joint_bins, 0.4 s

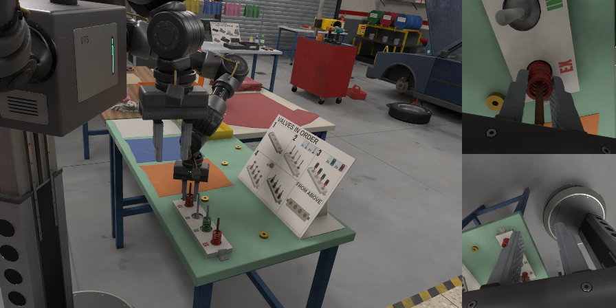R joints 140 41 -126 128 -68 28 -129, 419 -291 412, 0 0 -100, -87 -50 0, 36. L joints 77 19 -120 116 -64 -26 103, 358 155 49, 0 0 -100, -99 -16 0, 25. Torso joints 845. Base. Camera 593 -883 697, -10 91 -41, 98 16 11

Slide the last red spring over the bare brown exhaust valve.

128 128 128 128 128 128 128 83 127 128 128 127 129 128 127 0 128 128 128 128
